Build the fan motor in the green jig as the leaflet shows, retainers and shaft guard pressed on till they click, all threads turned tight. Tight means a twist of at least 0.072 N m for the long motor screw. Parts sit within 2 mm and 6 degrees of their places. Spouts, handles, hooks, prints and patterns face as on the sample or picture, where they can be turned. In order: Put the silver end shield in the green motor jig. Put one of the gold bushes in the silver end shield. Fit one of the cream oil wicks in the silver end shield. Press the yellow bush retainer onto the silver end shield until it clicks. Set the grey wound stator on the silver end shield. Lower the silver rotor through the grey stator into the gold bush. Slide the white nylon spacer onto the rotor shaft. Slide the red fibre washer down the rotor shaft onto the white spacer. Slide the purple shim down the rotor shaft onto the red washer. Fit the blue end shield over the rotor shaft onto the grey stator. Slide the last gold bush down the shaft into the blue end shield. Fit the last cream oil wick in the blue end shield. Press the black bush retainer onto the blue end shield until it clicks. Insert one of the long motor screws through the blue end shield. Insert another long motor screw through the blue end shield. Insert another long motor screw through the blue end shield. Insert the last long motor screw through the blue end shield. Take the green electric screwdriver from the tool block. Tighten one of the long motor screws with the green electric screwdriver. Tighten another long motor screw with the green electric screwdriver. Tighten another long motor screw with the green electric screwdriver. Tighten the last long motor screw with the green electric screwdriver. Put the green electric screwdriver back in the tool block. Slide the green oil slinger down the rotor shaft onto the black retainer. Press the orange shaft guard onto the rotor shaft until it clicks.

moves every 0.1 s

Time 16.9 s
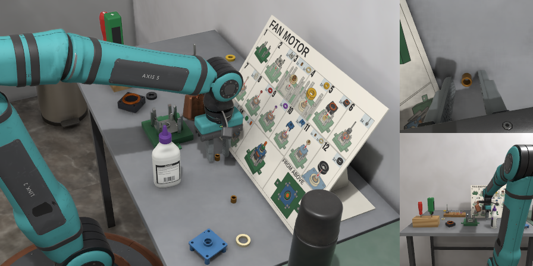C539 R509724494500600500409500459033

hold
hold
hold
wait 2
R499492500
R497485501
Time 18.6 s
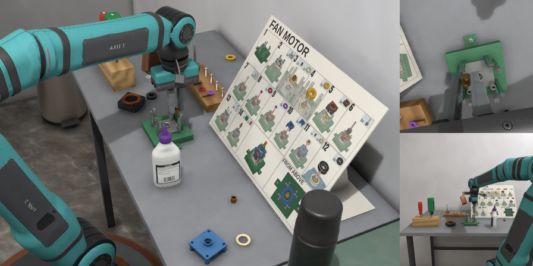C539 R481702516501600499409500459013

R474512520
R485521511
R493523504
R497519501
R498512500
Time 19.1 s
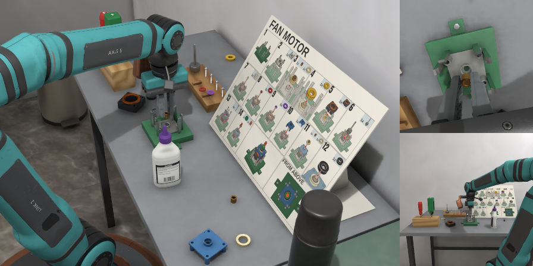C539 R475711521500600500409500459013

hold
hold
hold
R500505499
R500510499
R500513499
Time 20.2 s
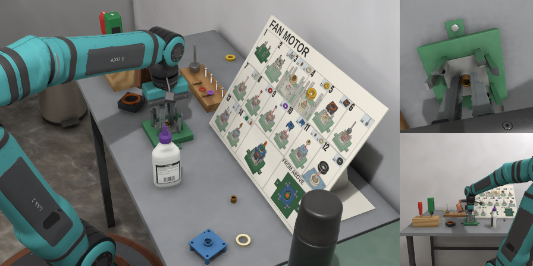C539 R475718521500600500409500459013

hold
R500500500500500500510
hold
hold
R499499499
hold
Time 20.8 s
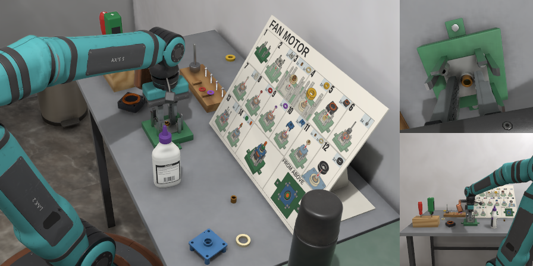C539 R475718521500600500409500459023

hold
hold
R499491500
R499482500
R499469504
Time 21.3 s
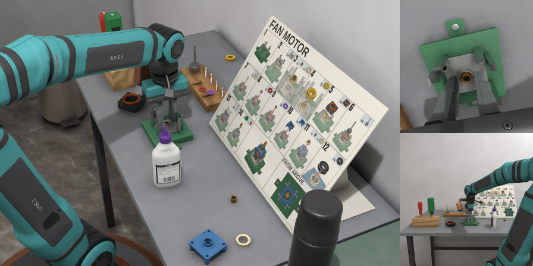C539 R475715521500600500409500459023

R498460511500500500528
R497459527
R496466543
R494479556
R493491563
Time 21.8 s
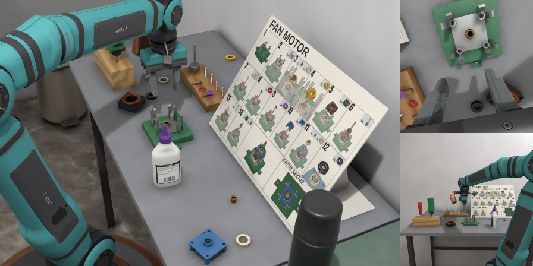C539 R474700537500600499409500459051

R493502565
R493509565501500500500
R493515565
R493519564
R493524562
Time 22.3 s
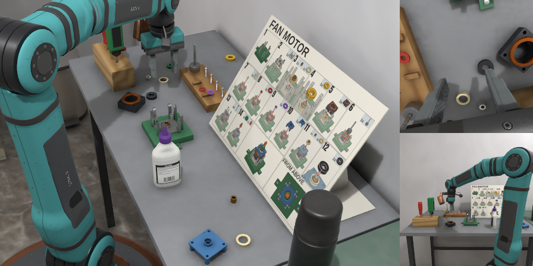C539 R472705563500600499409500459051

R494527559
R495529552
R495529543
R497526529
R498521515
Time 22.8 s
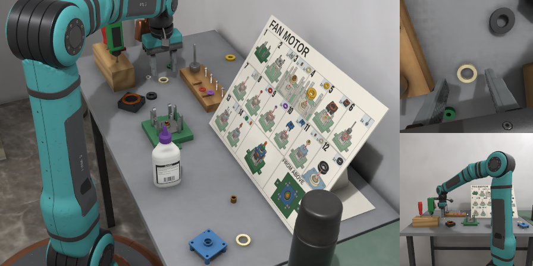C539 R470718585500600500409500459051

R500512505
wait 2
R500499499
hold
R499500499
R499505498
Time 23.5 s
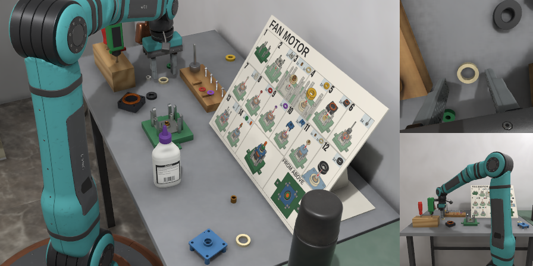C539 R470721586500600500409500459051

R498510497
R498512497
R499511497
R500507498
hold
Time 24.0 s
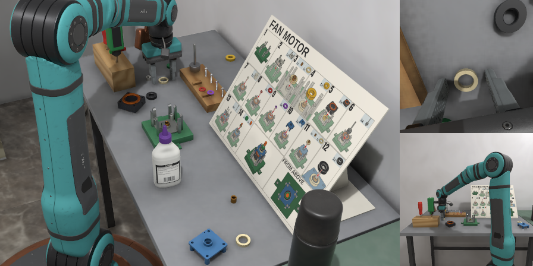C539 R469726586500600500409500459051

hold
R500499499500500500478
hold
hold
hold
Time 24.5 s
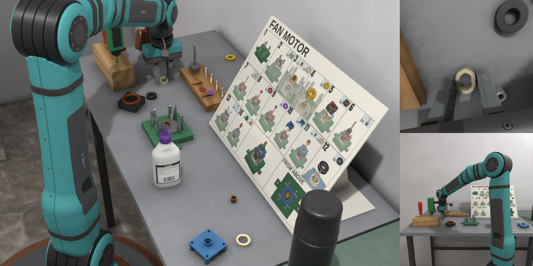C539 R469726586500600500409500459029

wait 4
R500498498
hold
hold
hold
R500491498
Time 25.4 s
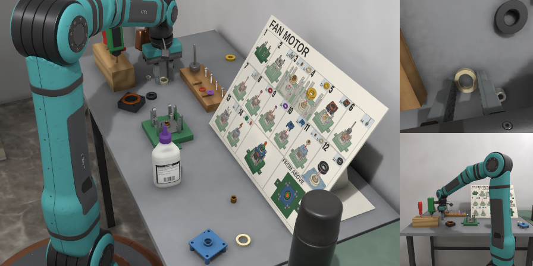C539 R469726585500600500409500459029

R500483494
R501473483
R503468471
R504467457
R505470447
